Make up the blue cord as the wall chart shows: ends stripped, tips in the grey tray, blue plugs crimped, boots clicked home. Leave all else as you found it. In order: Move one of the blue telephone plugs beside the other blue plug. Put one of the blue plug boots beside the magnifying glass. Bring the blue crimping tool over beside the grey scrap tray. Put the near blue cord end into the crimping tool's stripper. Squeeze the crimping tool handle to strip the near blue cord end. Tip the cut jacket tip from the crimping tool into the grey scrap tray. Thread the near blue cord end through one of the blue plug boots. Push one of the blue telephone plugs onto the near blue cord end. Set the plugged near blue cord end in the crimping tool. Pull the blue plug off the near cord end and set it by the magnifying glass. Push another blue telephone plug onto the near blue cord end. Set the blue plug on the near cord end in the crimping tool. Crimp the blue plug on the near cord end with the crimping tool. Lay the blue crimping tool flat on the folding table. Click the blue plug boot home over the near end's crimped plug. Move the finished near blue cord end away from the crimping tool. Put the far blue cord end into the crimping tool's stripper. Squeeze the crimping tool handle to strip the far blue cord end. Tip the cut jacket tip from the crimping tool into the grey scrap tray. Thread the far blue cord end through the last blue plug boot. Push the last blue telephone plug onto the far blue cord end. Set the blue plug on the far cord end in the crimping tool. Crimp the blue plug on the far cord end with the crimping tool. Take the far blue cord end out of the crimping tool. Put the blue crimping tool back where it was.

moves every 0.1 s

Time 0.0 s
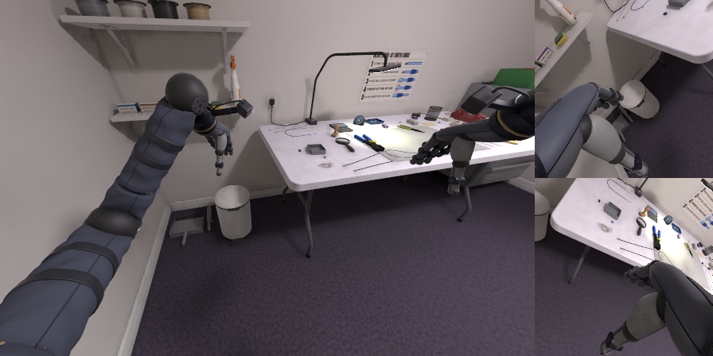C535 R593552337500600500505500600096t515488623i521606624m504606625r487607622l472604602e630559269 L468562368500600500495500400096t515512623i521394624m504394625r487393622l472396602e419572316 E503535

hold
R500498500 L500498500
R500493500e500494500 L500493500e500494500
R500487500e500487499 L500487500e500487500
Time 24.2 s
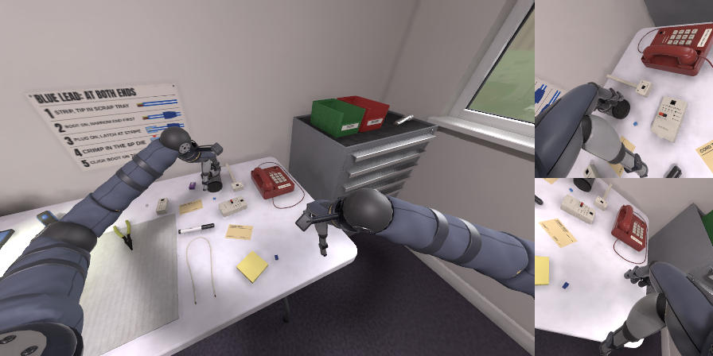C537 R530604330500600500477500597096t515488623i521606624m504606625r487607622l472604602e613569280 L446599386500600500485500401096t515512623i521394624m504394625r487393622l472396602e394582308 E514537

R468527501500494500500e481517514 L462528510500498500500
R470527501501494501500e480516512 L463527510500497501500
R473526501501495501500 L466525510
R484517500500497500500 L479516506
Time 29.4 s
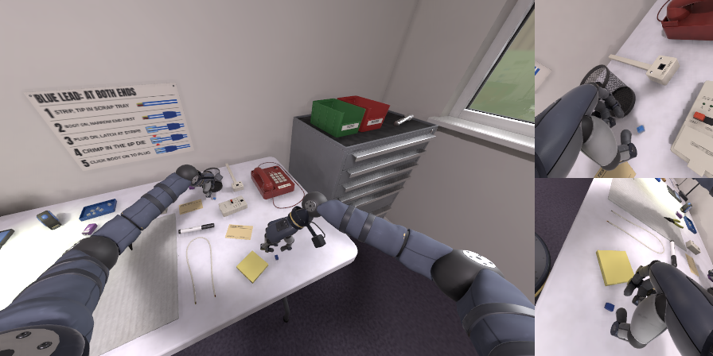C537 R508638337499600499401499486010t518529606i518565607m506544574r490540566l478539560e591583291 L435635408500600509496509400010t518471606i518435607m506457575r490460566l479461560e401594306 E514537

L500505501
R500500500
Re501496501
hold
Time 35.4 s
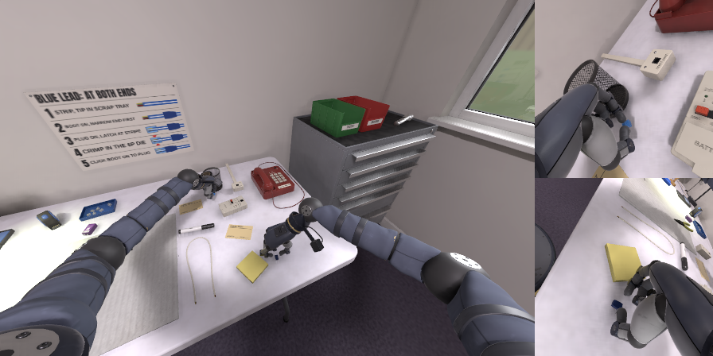C537 R507646336500600500402500481010t518529606i518565607m506544574r490540566l478539560e588587291 L435641410501600509491509401000t518465606i519445608m507455565r490458558l478459552e403596307 E514537

R501509500
R500508499
hold
R500501500
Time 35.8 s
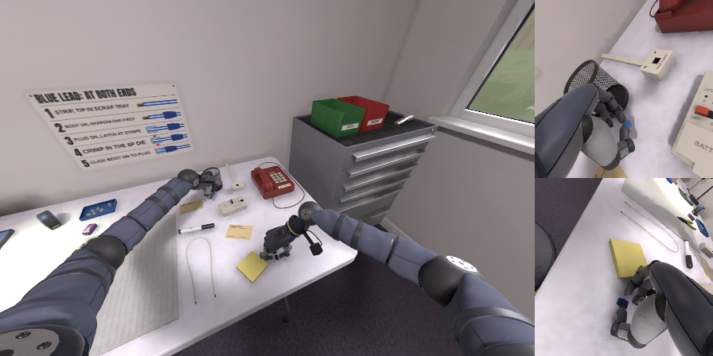C537 R507649336500600500402500481010t518529606i518565607m506544574r490540566l478539560e587588291 L435641410501600509491509401000t518465606i519445608m507455565r490458558l478459552e403596307 E514537

hold
hold
R500501500i500501501
hold
R500502500
Ri499501501
Rt499500500
L500500500
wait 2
Rt500505500i500496501 Lt500497499i501504497r500499499
hold
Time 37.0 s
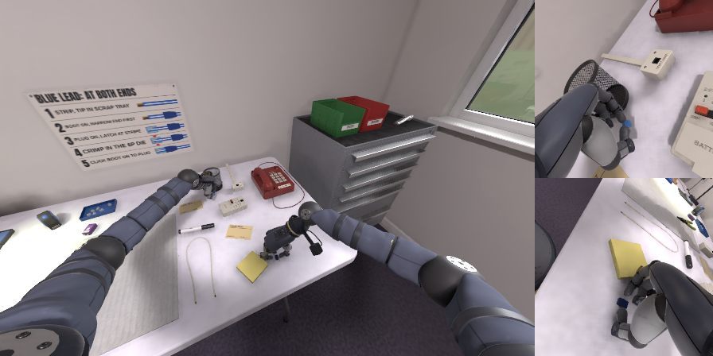C537 R507649337499600500402500481010t517529606i518564607m506544574r490540566l478539560e587588291 L435641410501600509491509401000t518465606i519445608m507455565r490458558l478459552e403596307 E514537

Ri501496500
Ri500495500
Rt500501500
Rt500502500i500496501
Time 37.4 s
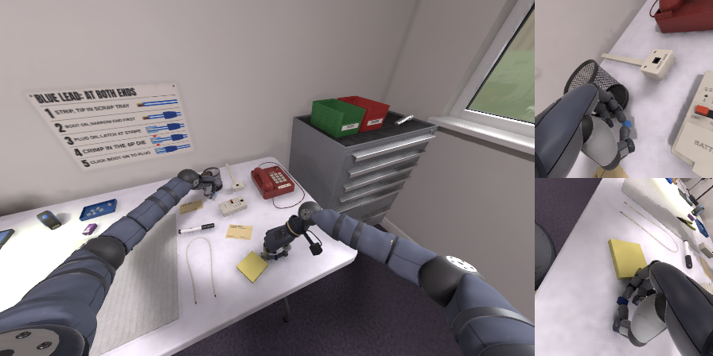C537 R507649337499600500402499481002t517534606i518558607m506543574r490540566l478539560e587588291 L435641410501600509491509401000t518465606i519445607m506455565r490458557l478459552e403596307 E514537

Rt500503500i500496501
Rt501500499i500499499
Rt501502498i501498498m500500497r500500497l501500497
hold
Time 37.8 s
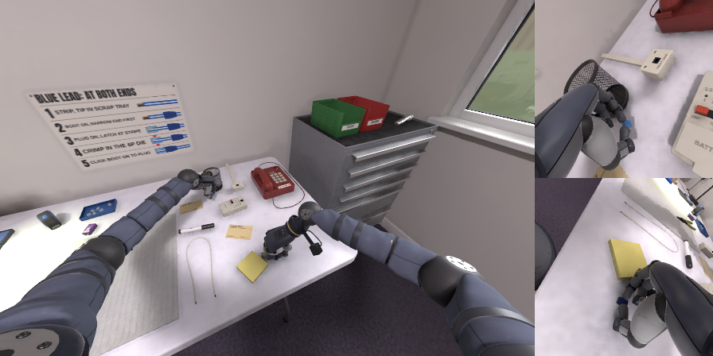C537 R507649337499600500402499481001t518534606i519557607m506544572r490540564l479539558e587588291 L435641410501600509491509401000t518465606i519445607m506455565r490458557l478459552e403596307 E514537

Rt500503499i500497500m500500497r500500497
Ri500497500m500500497r500500497l500500498
Rm500500497r500500497l500500498
R500499500t500503499m500500497r500500497l500500498
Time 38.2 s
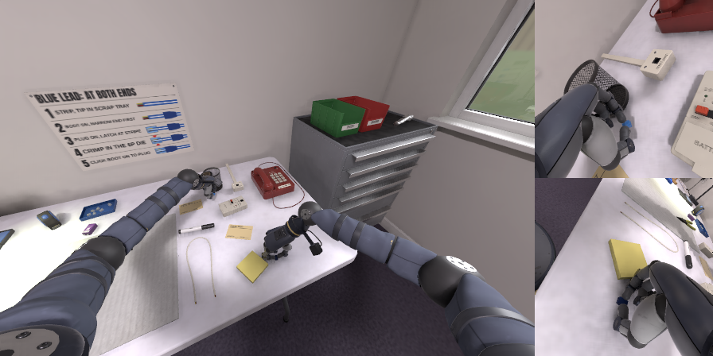C537 R507649337499600500402499481001t518535606i519557607m506544568r490540561l479539555e587588291 L435641410501600509491509401000t518465606i519445607m506455565r490458557l478459552e403596307 E514537

R501496500i500497499m500500497r500500497l501501498
R501493500
R500491500t501504499i501496498m500501498r500501498l500501498
R500489500
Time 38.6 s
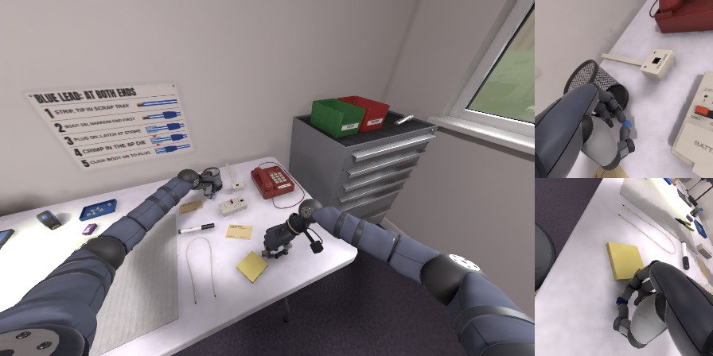C537 R507646336500600500402500481001t518535606i519557608m507544565r490541558l479541553e587587291 L435641410501600509491509401000t518465606i519445607m507455565r490458557l478459552e403596307 E514537

R500486500
R500488500t500504498m500500499r499502499
hold
hold
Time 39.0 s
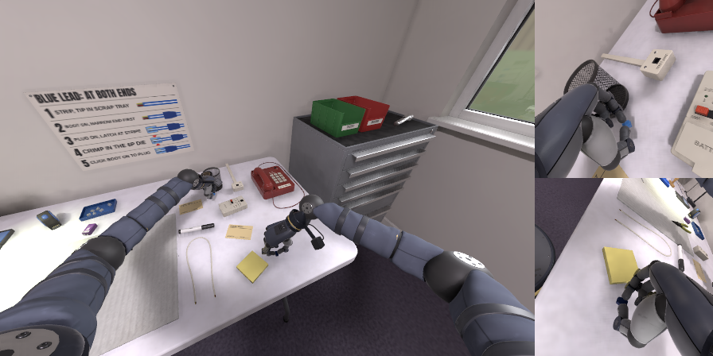C537 R507642336500600500402500481001t518535606i519557608m507545564r490542557l478541552e588585292 L435641410501600509491509401000t518465606i519445607m506455565r490458557l478459552e403596307 E514537

hold
R500485500 L501488495
R501471500 L502475490
R503466499 L501470488
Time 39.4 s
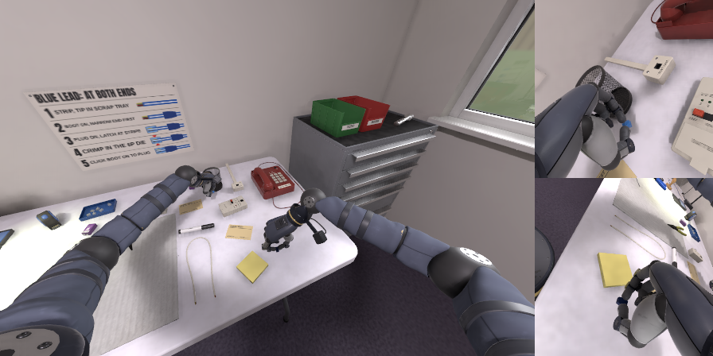C537 R507634336500600500402500481001t518535606i519557608m507545564r490543557l478541552e589583292 L435634408501600509491509401000t518465606i519445607m506455565r490458557l478459552e401595306 E514537

R506470498499501500500e509483502 L502471487
R513474499499507500500 L503470485
R519479499500514500500 L503467483
R524483498500518500500 L503465481
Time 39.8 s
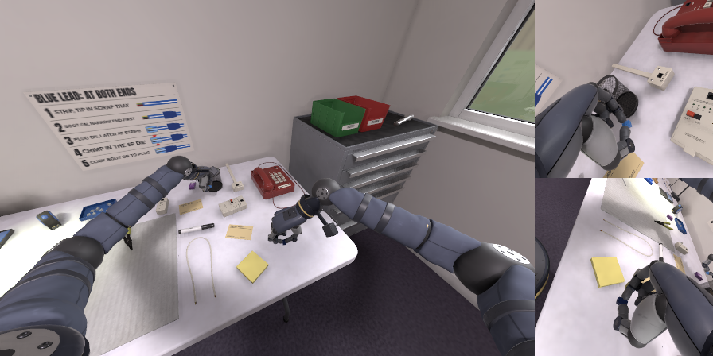C537 R514623336500600500400500496001t518535606i519557608m507545564r490543557l478541552e597577290 L437621401501600509491509401000t518465606i519445607m507455565r490458557l478459552e395591304 E514537

R527484497500518500500 L504465481
R528485497500518500500 L506468481
R528486498499518500500 L510472480499501500500
R527486498499517500500 L519477477499507500500
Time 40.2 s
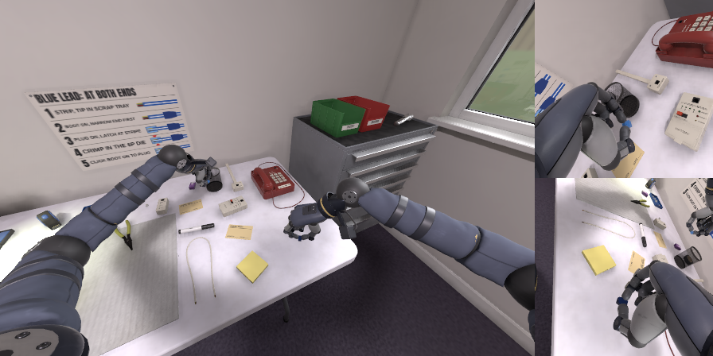C537 R526617335500600500403500523001t518535606i519557608m507545564r490543557l478541552e609573282 L440607392501600509489509401000t518465606i519445607m506455565r490458557l478459552e391587302 E514537

R527485498500517500500e523487481 L528481475498514501500
R528485498500518500500e523485480 L536486473498517501500
R528485497500518500500 L540489472498517501500
R528485497500518500500 L540490471498517501500
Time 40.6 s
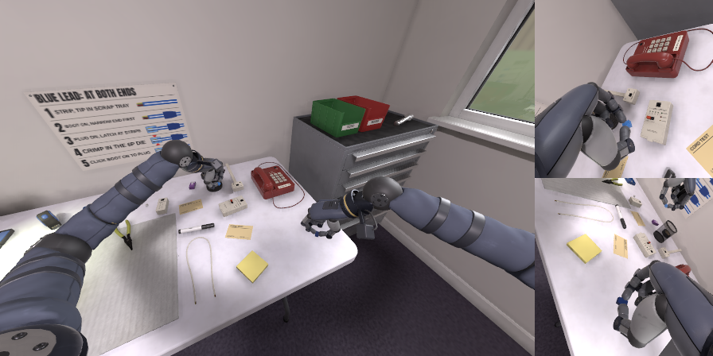C537 R538610334499600500412499548001t518535606i519557608m507545564r490543557l478541552e619567274 L456601380501600506465506406000t518465606i519445607m507455565r490458557l478459552e392586304 E514537

R528485498500517499500 L540489472498517500500
R527485498499517499500 L540489472497517500500e511498511
R527485498499518500500 L540489472497517501500
R528486498500518500500 L540490472498517501500
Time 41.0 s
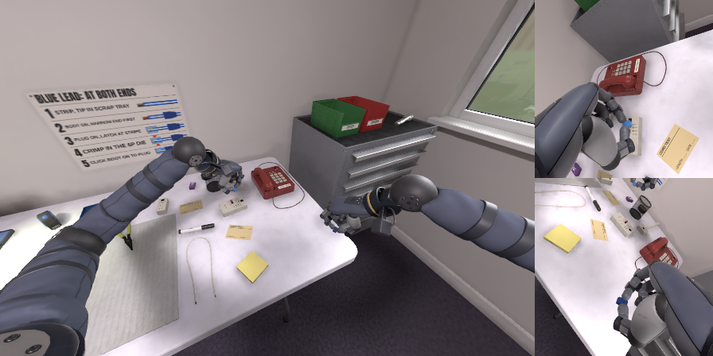C537 R550604333500600500429500570001t518535606i519557608m507545564r490543557l478541552e626563265 L473597367501600503442503418000t518465606i519445607m506455565r490458557l478459552e397585308 E514537

R528486497500518500500 L541490471498517500500
R528485497500517500500 L540489472498517500500
R525486498500516499500 L537490474498516501500
R515491499500510499500 L523494484499510501500
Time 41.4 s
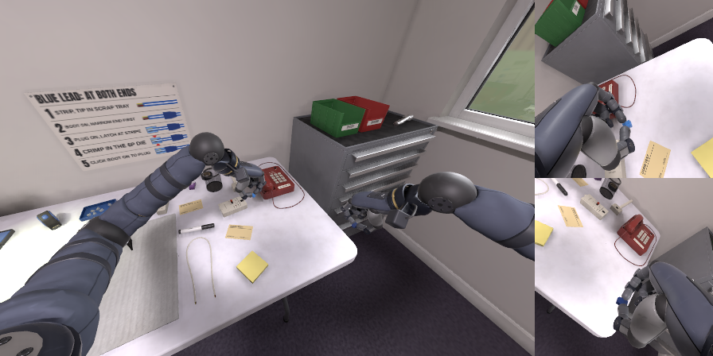C537 R561598332500600500448500585001t518535606i519557608m507545564r490543557l478541552e631560256 L490593356500600501425500434000t518465606i519445607m506455565r490458557l478459552e406586315 E514537

R505497500 L507498495
R500500500t500503499
L499500500499500499500
L500500500
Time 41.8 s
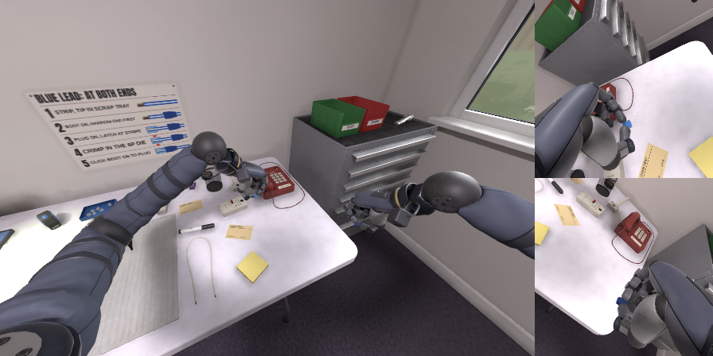C537 R562598332500600500449500586001t517535606i519557608m507545564r490543557l478541552e631559255 L490592355500600500424500435000t518465606i519445607m507455565r490458557l478459552e408586316 E514537

hold
hold
B500500502
B500500507
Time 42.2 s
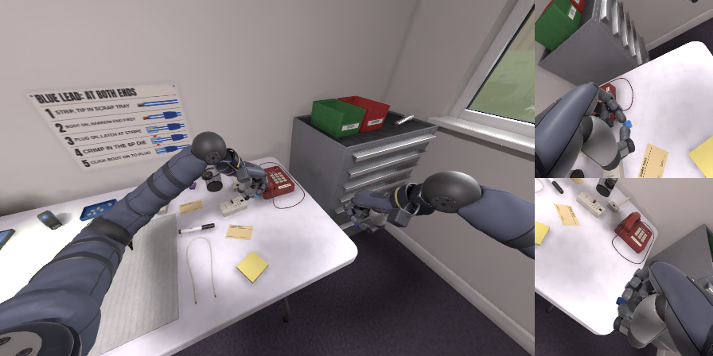C537 R562598332500600500449500586001t517535606i519557608m507545564r490543557l478541552e631559255 L490593355500600500424500435000t518465606i519445607m507455565r490458557l478459552e408586316 E514537

B500500513
B500500518
B500500522
R499500500 L499500500 B500500527
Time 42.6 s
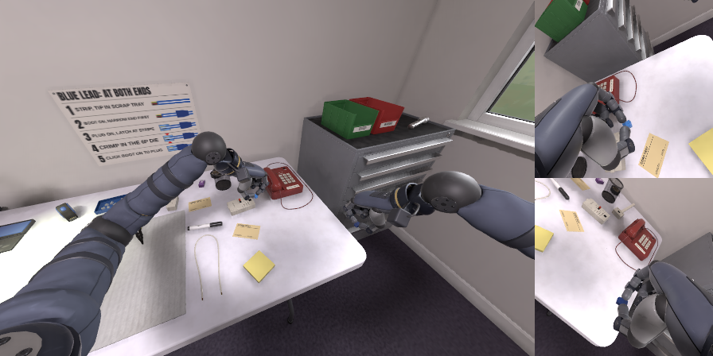C537 R562598332500600500448500586001t517535606i519557608m507545564r490543557l478541552e631559254 L490593355500600500424500435000t518465606i519445607m507455565r490458557l478459552e409586317 E514537

B500500532
B500500537
L499500499 B500500541
R499500500 B500500545
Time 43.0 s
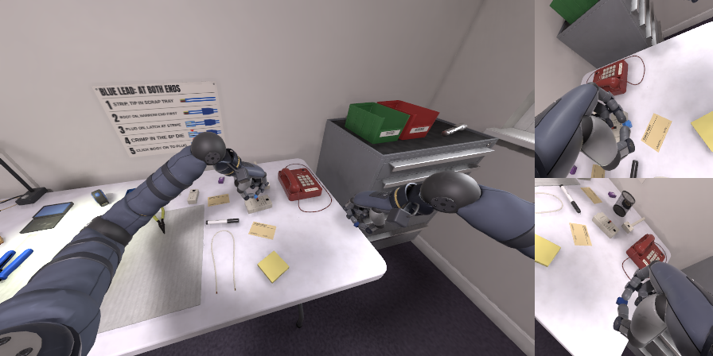C537 R562598332500600500448500586001t517535606i519557608m507545564r490543557l478541552e632559253 L490593355500600500424500435000t518465606i519445607m507455565r490458557l478459552e409586317 E514537

B500500549
B500500553
L499499500500499500500 B500500557
B500500561
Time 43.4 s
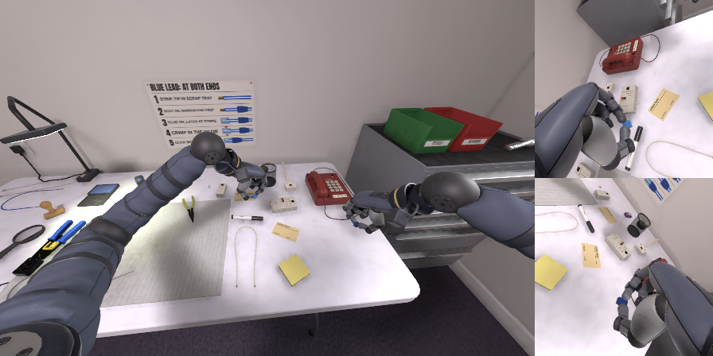C537 R561598332500600500448500586001t517535606i519557608m507545564r490543557l478541552e632559253 L490592355500600500424500434000t518465606i519445607m507455565r490458557l478459552e409586318 E514537

B500500565
L500500500 B500500568
B500500570
B500500573
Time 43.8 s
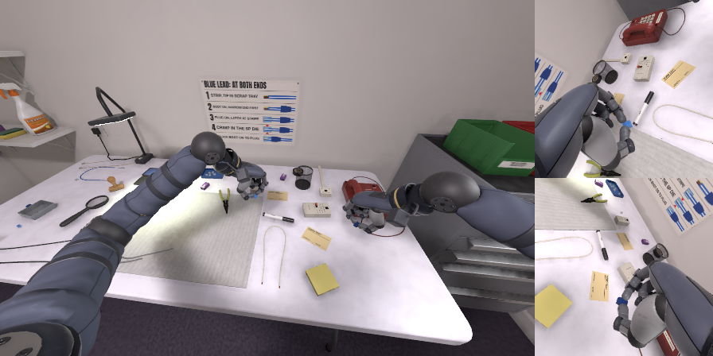C537 R561598332500600500448500586001t517535606i519557608m507545564r490543557l478541552e632559252 L490592355500600500424500434000t518465606i519445607m506455565r490458557l478459552e410586318 E514537

B500500576
R499499500 B500500579
L499500500 B500500580
B500500582
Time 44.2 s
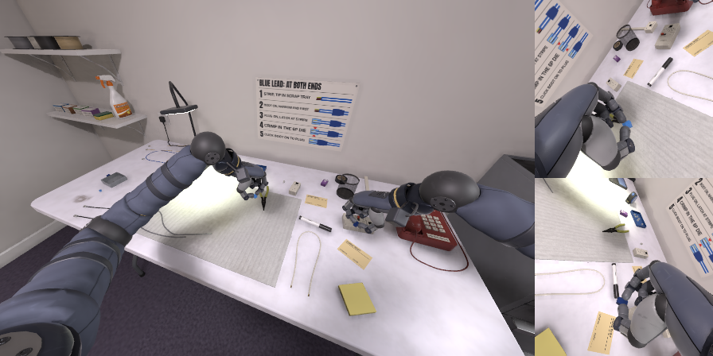C537 R561598332500600500448500586001t517535606i519557608m507545564r490543557l478541552e632559252 L490593355500600500424500434000t518465606i519445607m506455565r490458557l478459552e410586318 E514537

R500500500 B500500583
B500500585
B500500586
B500500587
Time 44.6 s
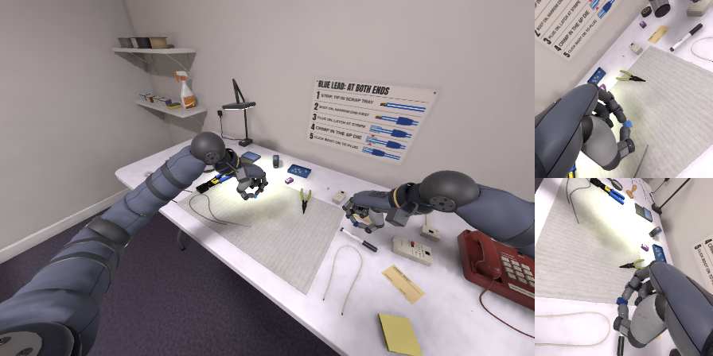C537 R561598332500600500448500586001t517535606i519557608m507545564r490543557l478541552e631559256 L490593355500600500424500434000t518465606i519445607m506455565r490458557l478459552e407586316 E514537

B500500587
B500500586
B500500586
B500500586
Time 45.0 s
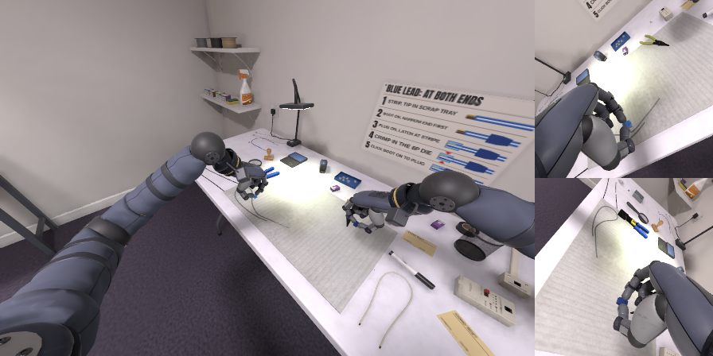C537 R561598332500600500448500586001t517535606i519557608m507545564r490543557l478541552e632559252 L490593355500600500424500434000t518466606i519445607m506455565r490458557l478459552e410586319 E514537

B500500585
B500500584
B500500582
B500500581
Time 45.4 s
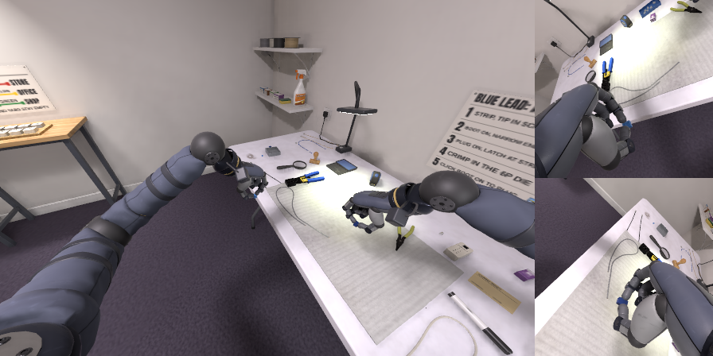C537 R561598332500600500448500586001t517535606i519557608m507545564r490543557l478541552e632559252 L490593355500600500424500434000t518466606i519445607m506455565r490458557l478459552e410586318 E514537

B500500578
B500500576
B500500573
B500500571
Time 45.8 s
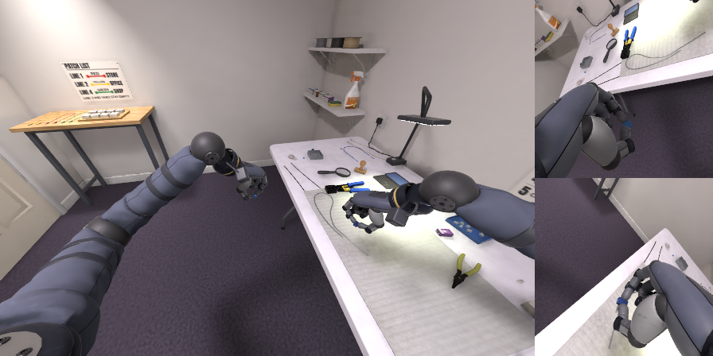C537 R561598332500600500448500586001t517535606i519557608m507545564r490543557l478541552e632559252 L490593355500600500424500434000t518466606i519445607m506455565r490458557l478459552e410586318 E514537

B500500568
B500500565
Ri501495497 B500500561
B500500557
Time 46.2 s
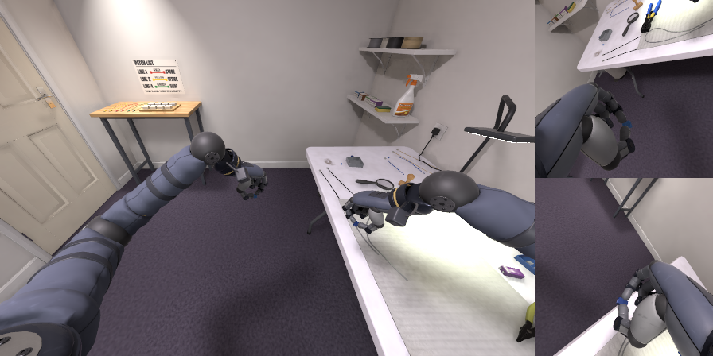C537 R561598332500600500448500586001t517535606i519557608m507545564r490543557l478541552e632559253 L490593355500600500424500434000t518466606i519445607m507455565r490458557l478459552e409586318 E514537

R501500499 L501500499 B500500553
B500500549
B500500545
Lt500496498i500503498 B500500541
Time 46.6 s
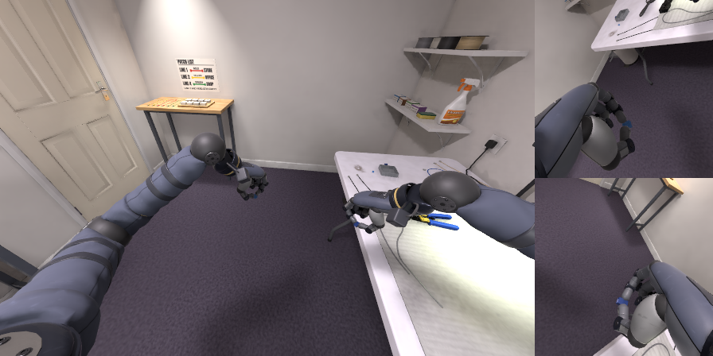C537 R561598332500600500448500586001t517535606i519557608m507545564r490543557l478541552e632559254 L490593355500600500424500434000t518466606i519445607m507455565r490458557l478459552e409586317 E514537

B500500536
B500500531
B500500526
L501499500 B500500522
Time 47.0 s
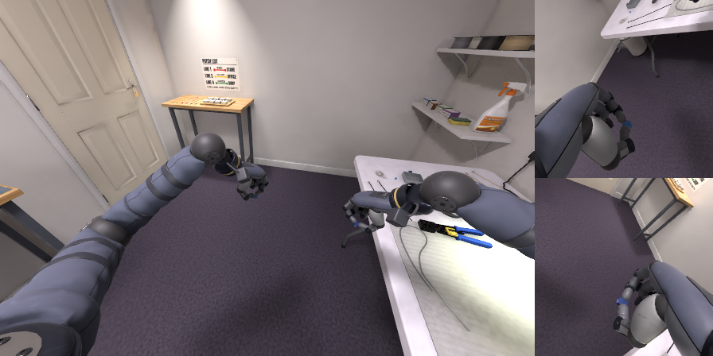C537 R561598332500600500448500586001t517535606i519557608m507545564r490543557l478541552e631559255 L490593355500600500424500435000t518465606i519445607m507455565r490458557l478459552e408586316 E514537

B500500517
R501500499 L501500500 B500500512
B500500507
hold
